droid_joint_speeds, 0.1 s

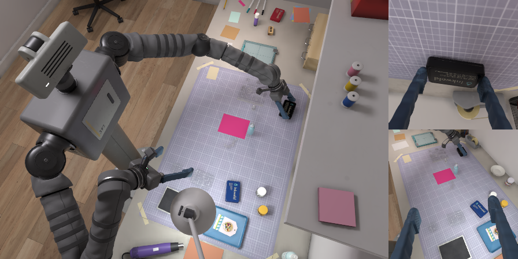R joints 58 46 -29 139 -126 103 -28, 415 -86 386, 34 65 -68, 93 -32 17, 124. L joints 65 42 -77 46 92 -46 11, 772 459 36, 57 -5 -82, 9 100 0, 94. Camera 628 -320 1262, -20 38 -90, 94 34 -6

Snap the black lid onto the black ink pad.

[0.00, 0.00, 0.00, 0.00, 0.00, 0.00, 0.00, 0.00, -0.04, -0.05, 0.02, -0.09, 0.02, 0.05, -0.09, 0.32]
